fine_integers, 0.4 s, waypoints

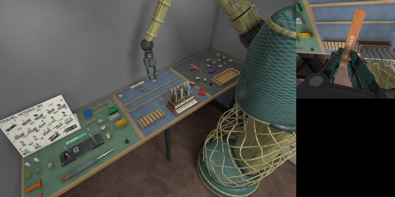R 647 -340 281, -6 35 -93, -98 -19 -1, 24. Base. Camera 663 551 954, 3 -71 -71, -99 6 -11
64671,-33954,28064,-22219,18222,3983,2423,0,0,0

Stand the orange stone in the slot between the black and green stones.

60719,-31288,27900,-25868,11635,6915,1638,-9,0,-1
